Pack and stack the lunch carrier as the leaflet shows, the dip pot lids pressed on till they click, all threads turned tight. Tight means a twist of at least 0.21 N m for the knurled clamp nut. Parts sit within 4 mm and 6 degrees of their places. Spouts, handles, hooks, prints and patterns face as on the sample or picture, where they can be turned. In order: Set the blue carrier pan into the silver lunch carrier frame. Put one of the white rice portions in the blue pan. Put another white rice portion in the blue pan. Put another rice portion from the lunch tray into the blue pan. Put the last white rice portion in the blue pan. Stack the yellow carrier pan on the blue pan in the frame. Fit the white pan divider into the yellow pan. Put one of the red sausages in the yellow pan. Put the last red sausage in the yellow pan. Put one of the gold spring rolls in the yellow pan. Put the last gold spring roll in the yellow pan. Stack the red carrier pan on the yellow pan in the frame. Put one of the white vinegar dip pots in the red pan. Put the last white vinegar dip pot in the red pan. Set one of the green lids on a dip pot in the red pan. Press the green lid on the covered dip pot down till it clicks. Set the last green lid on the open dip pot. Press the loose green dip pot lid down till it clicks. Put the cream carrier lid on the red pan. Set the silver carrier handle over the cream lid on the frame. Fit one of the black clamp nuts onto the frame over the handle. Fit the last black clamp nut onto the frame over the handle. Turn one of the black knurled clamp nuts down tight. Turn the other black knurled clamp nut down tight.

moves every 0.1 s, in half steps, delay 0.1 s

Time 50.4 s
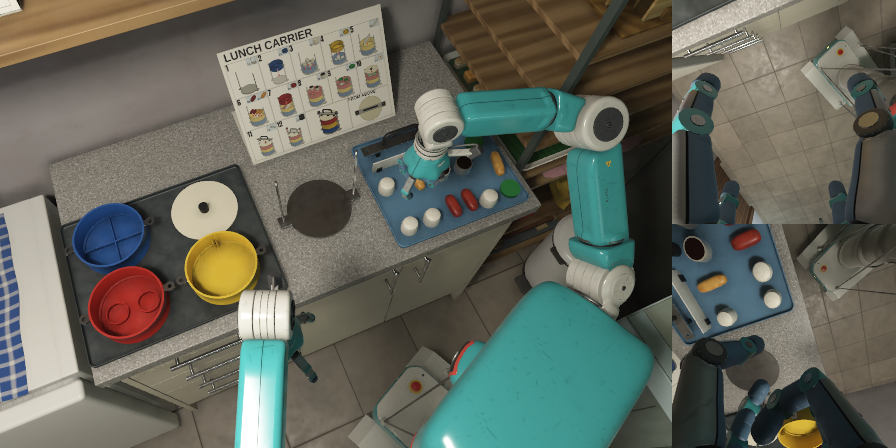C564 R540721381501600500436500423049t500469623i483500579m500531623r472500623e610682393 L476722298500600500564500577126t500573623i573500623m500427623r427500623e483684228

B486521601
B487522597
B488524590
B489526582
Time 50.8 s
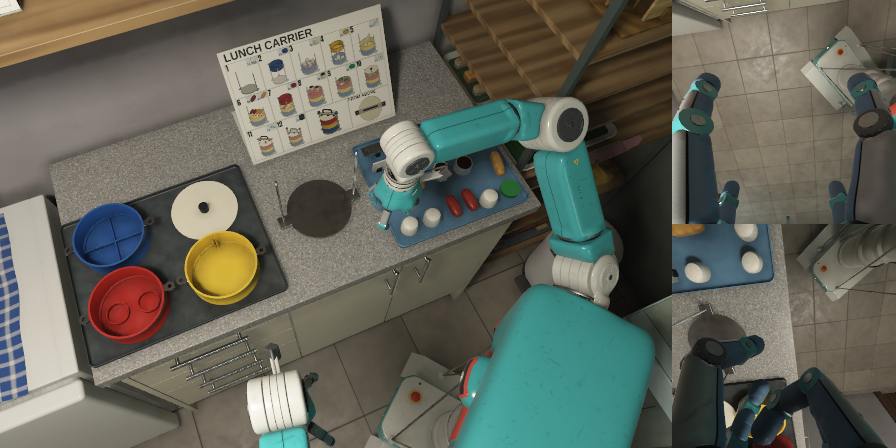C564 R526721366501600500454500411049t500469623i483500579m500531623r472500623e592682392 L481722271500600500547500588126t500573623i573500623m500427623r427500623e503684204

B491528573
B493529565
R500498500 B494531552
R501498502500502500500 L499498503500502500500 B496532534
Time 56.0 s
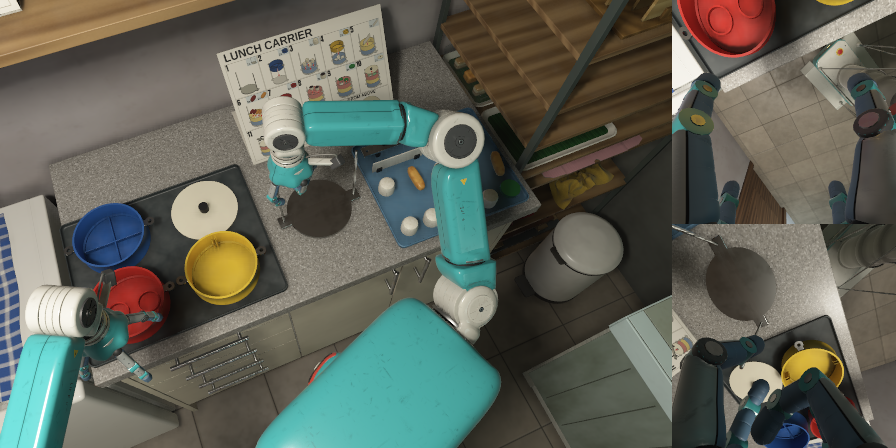C564 R481721381501600500426500432049t500469623i483500579m500531623r472500623e552682384 L406722307500600500574500567126t500573623i573500623m500427623r427500623e405684237

R498498501 B513491446
L501498497500498500500 B512488457
B510486467
B508485476
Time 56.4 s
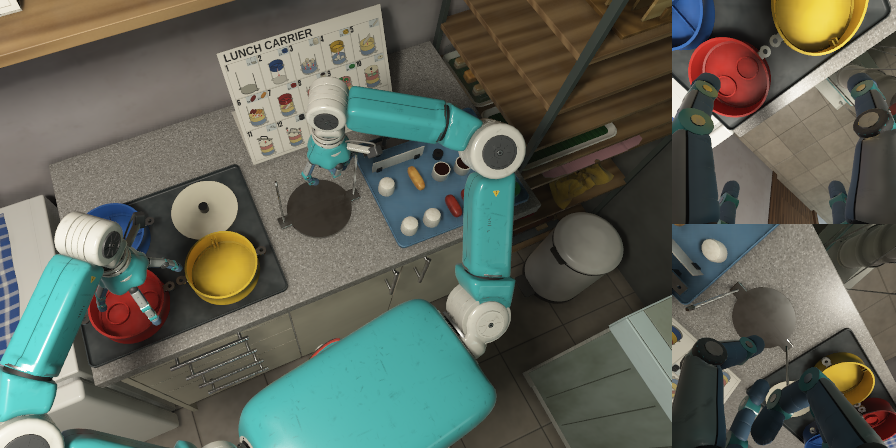C564 R498721391500600500414500448049t500469623i483500579m500531623r472500623e568682379 L410722333500600500586500551126t500573623i573500623m500427623r427500623e394684265

L499496496 B507483481
R501496496 B505482485
B502481493
B500480494
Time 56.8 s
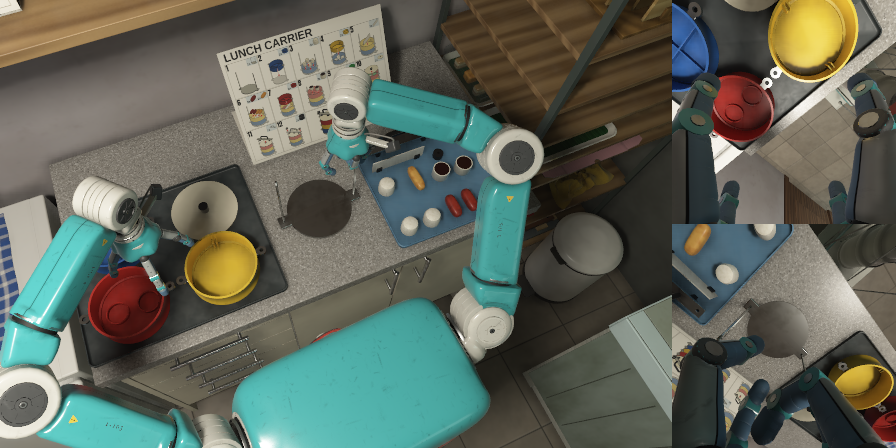C564 R505721395500600500410500456049t500469623i483500579m500531623r472500623e574682377 L412722346500600500590500543126t500573623i573500623m500427623r427500623e390684279

B500480494
R501496497
hold
hold
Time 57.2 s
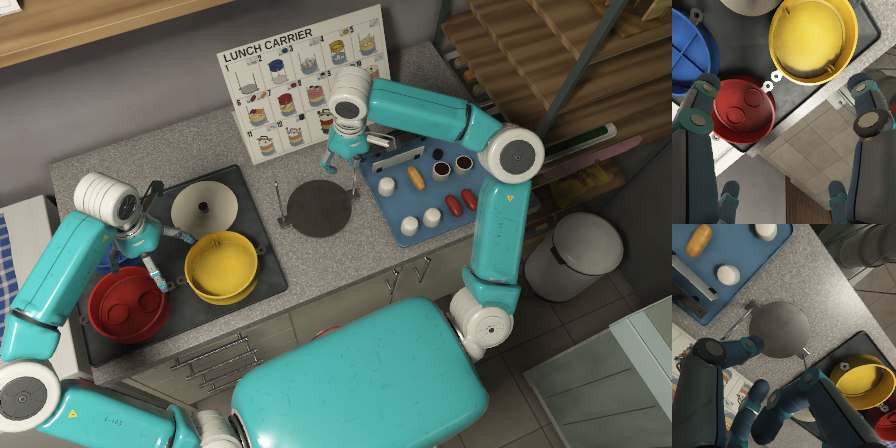C564 R505721396500600500410500457049t500469623i483500579m500531623r472500623e574682377 L412722347500600500591500542126t500573623i573500623m500427623r427500623e390684280

hold
hold
Rr511500500 B500500500
Rr513500499
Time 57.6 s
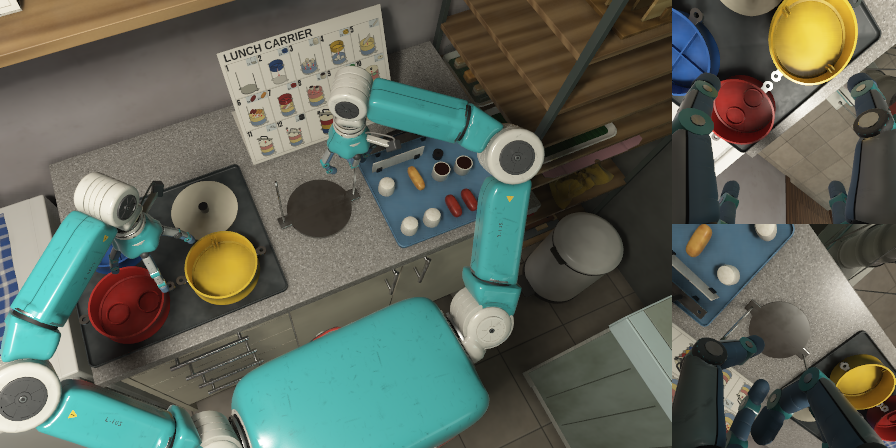C564 R505721396501600500410500457049t500469623i483500579m500531623r472500623e574682377 L412722347500600500591500542126t500573623i573500623m500427623r427500623e390684280

Rr520500492
Rr519500491
Rr519500489
Rr517500488
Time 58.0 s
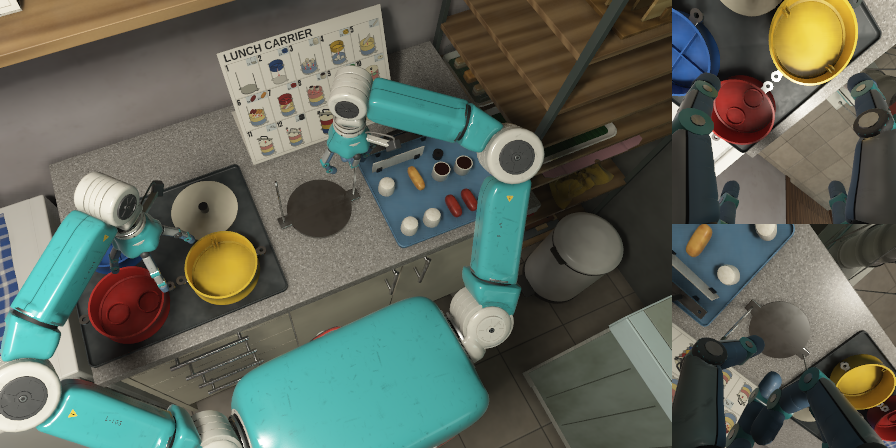C564 R505721396501600500410500457049t500469623i483500579m500531623r488500620e574682377 L412722347500600500591500542126t500573623i573500623m500427623r427500623e390684280

Rr516500486
Rr513500486
hold
hold
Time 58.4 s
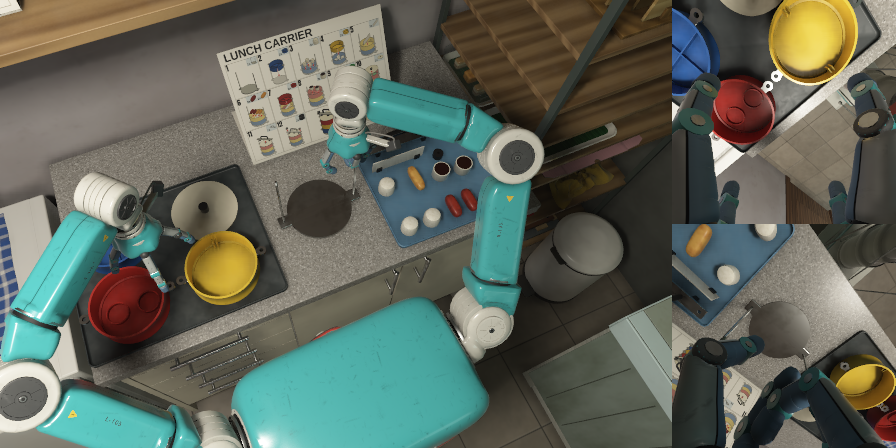C564 R505721396501600500410500457049t500469623i483500579m500531623r509500604e574682377 L412722347500600500591500542126t500573623i573500623m500427623r427500623e390684280

R518490498502508499500 L519490509500494500500t500492500i491500500m500509500r509500500
R539482498502516499500 L540484521500488500500t500488500i488500500m500512500r512500500
R564482497504524501500 L566484538500484500500t500489500i489500500m500511500r511500500
R579490498504532501500 L582488550500478500500t500491499i490500499m500510499r510500499
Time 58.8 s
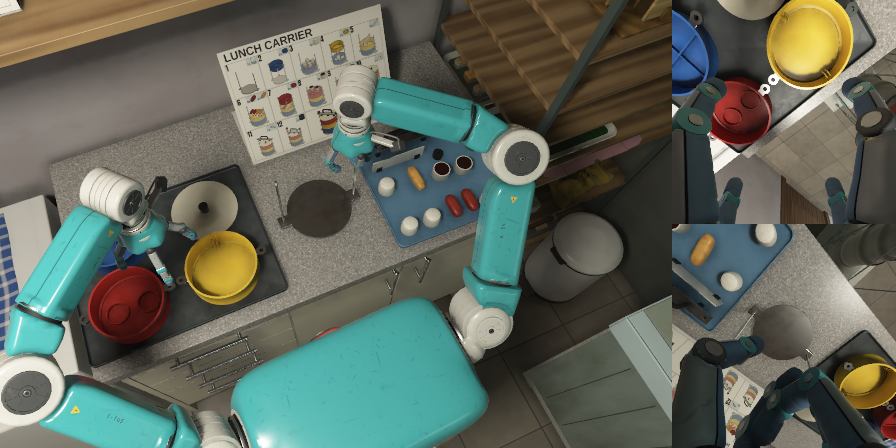C564 R509719396501600501407501463049t500469623i483500579m500531623r511500602e577682376 L416721349500600500589500546117t500566624i565500624m500435624r435500624e392682283

R584494499504536499500e573502479 L588492554500474500500t500494500i489500500m500511500r511500500e565476560
R585496499506536498500e572504476 L590494554501474502500t500495500i489500500m500511500r511500500e570478558
R585498497506536498500e572510476 L589496552501474502500t500495500i488500500m500512500r512500500e571486560
R583504497506536500500 L590496554502474499500t500494500i488500500m500512500r512500500e573492559
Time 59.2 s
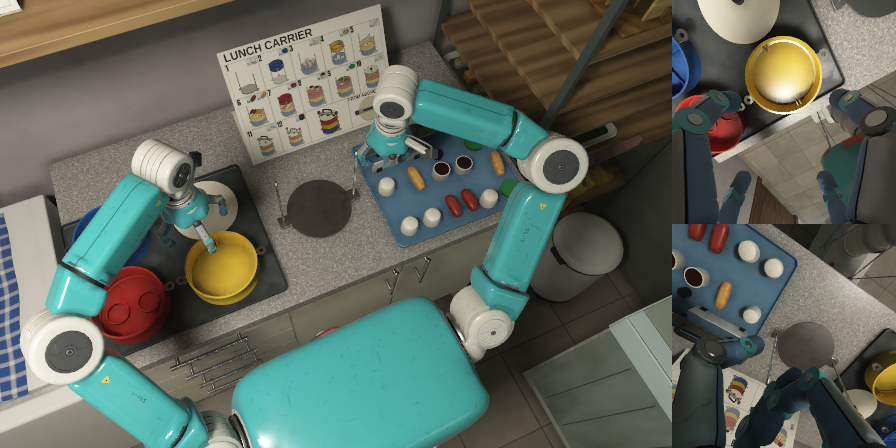C564 R527718396502600504401502488049t500469623i483500579m500531623r511500602e594683372 L435719361499600500579501561095t500556623i552500623m500448623r448500623e406677296

R584518499506536500500 L591498556502474499500t500492500i488500500m500512500r512500500e579498557
R584536499506534500500 L590498554502476499500t500491500i488500500m500512500r512500500e582506556
R575558498504532501500 L588498554502476499500t500491500i488500500m500512500r512500500e587514557
R562576498504528501500 L588498554500474500500t500492500i488500500m500512500r512500500e592522555
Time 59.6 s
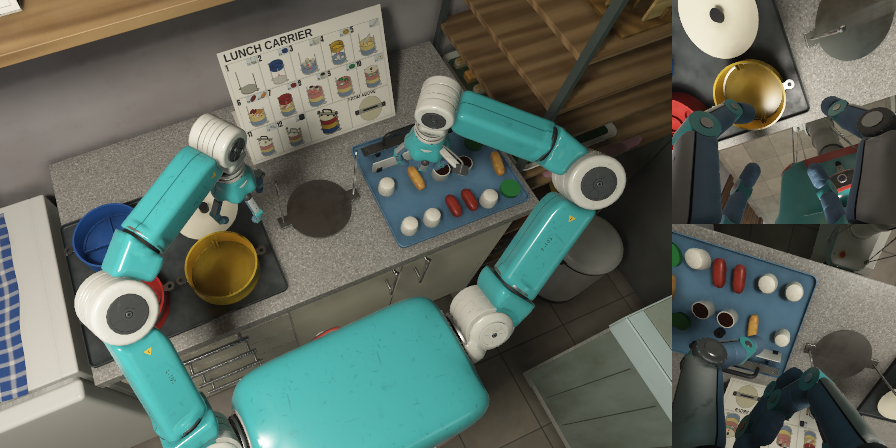C564 R545723396503600509401502515049t500469623i483500579m500531623r511500602e610688367 L455719373500600500566500575073t500547623i539500623m500461623r461500623e423677309

R547590498503520501500 L590500554500474500500t500488500i488500500m500512500r512500500e601532555
R537598497503514501500 L590500554502476499500t500488500i488500500m500512500r512500500
R525600499502510499500 L572500543502482499500t500488500i494500500m500506500r506500500
R516592497502508499500 L536498520502490499500t500487500i495500500m500505500r505500500
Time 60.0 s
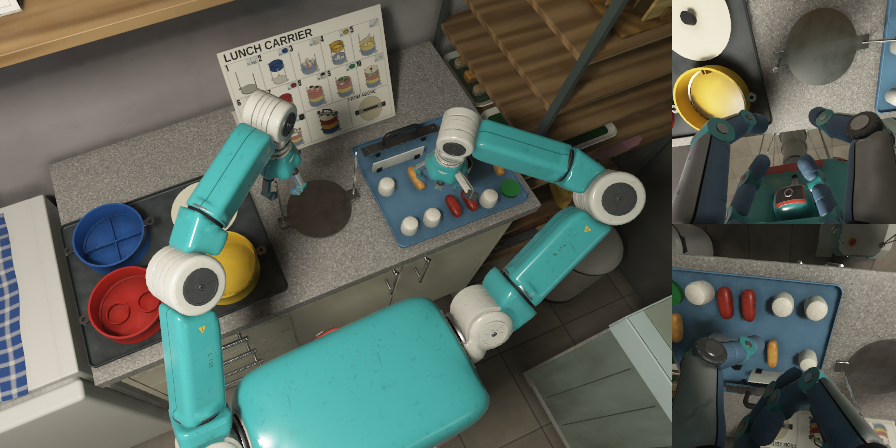C564 R556742396504599511405500531049t500469623i483500579m500531623r511500602e622700365 L474719385500600499550500587046t500534623i525500624m500475624r475500624e446684322

R508556498 Lt500498499i495500498m500505498r505500498
R501518497 Lt500495498i490500496m500510496r510500496
Lt500497500i499500500m500501500r501500500
Lt500495499i497500499m500503499r503500499
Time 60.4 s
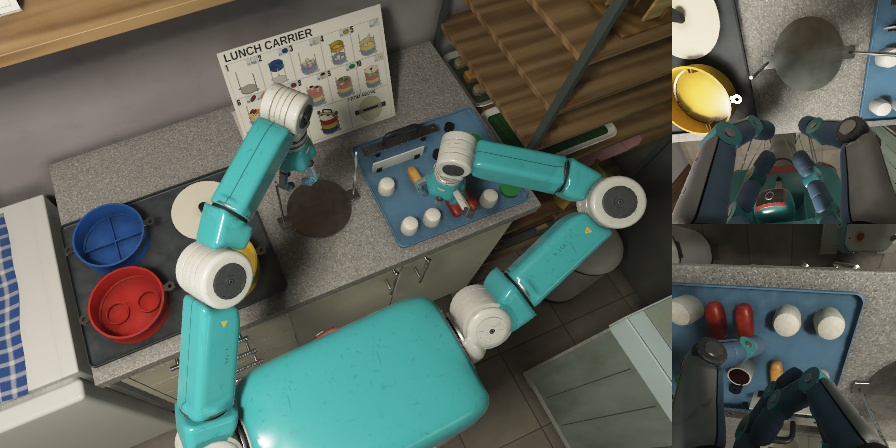C564 R559756396504599512406500535049t500469623i483500579m500531623r511500602e625704365 L478719388500600500546500589030t500526623i518500622m500482622r482500622e452688325

Lt500493498i494500498m500506498r506500498
Lt500501500i502500501m500498501r498500501
Lt500499500i499500500m500501500r501500500
L501496497t500501502i506500502m500494502r494500502
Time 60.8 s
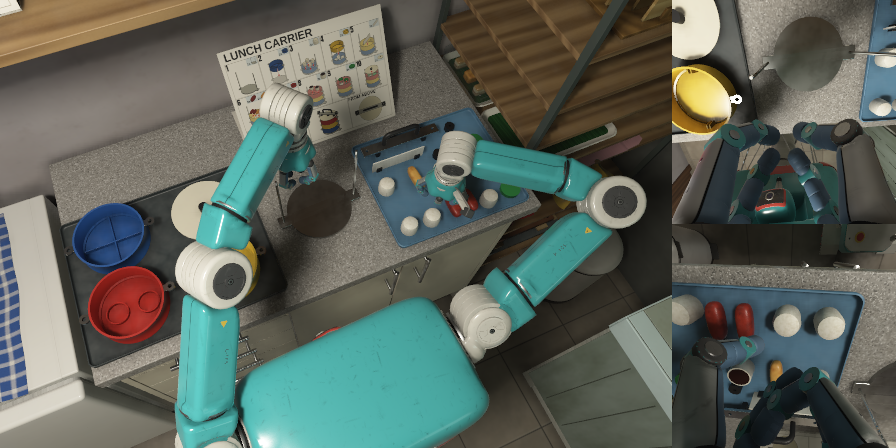C564 R559756396504599512406500535049t500469623i483500579m500531623r511500602e625704365 L478719388500600500546500589020t500519621i514500621m500486621r486500621e452688325

L499494496
hold
hold
L502498499
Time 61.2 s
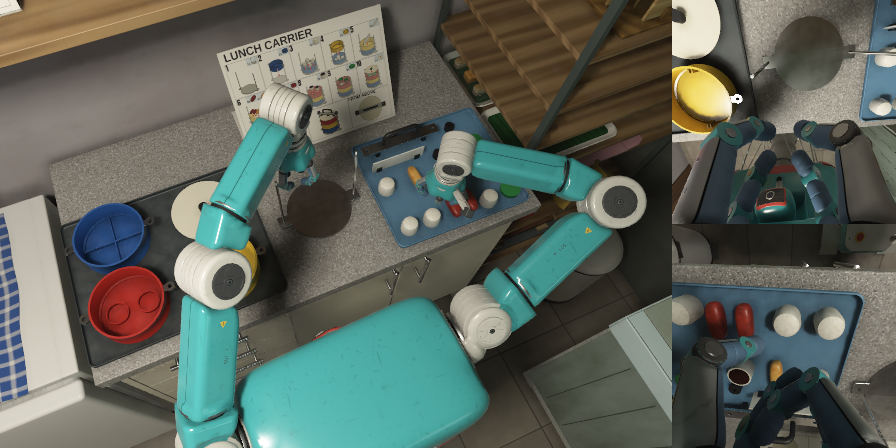C564 R559756396504599512406500534049t500469623i483500579m500531623r511500602e625704365 L478719388500600500546500589026t500520623i519500623m500481623r481500623e452688324

hold
R499500498e499492498 L500500500
Re500486500 L499500498e493486498
Re500482500 Le491476497
